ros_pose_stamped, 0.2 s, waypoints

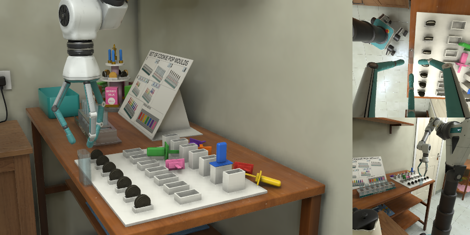R 93 -383 122, 0 0 -100, 9 -100 0, 46, tips 0 -30 199, 25 15 199, -25 15 200. Base. Camera -843 -681 419, 97 8 -25, 8 -100 0
pose: {position: {x: 0.0930, y: -0.3833, z: 0.1220}, orientation: {x: -0.999, y: -0.044, z: -0.002, w: 0.001}}
gripper: {position: 0.0459}
thumb: {thumb_x: 0.0000, thumb_y: -0.0295, thumb_z: 0.1993}
index: {index_x: 0.0251, index_y: 0.0150, index_z: 0.1995}
middle: {middle_x: -0.0251, middle_y: 0.0149, middle_z: 0.1996}
base: {forward: 0.0000, left: 0.0000, turn_left: 0.000}

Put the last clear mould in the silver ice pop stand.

pose: {position: {x: 0.0929, y: -0.3840, z: 0.1188}, orientation: {x: -0.999, y: -0.044, z: -0.002, w: 0.001}}
thumb: {thumb_x: 0.0000, thumb_y: -0.0298, thumb_z: 0.1993}
index: {index_x: 0.0252, index_y: 0.0151, index_z: 0.1994}
middle: {middle_x: -0.0251, middle_y: 0.0150, middle_z: 0.1995}
base: {forward: -0.0002, left: 0.0000, turn_left: 0.000}
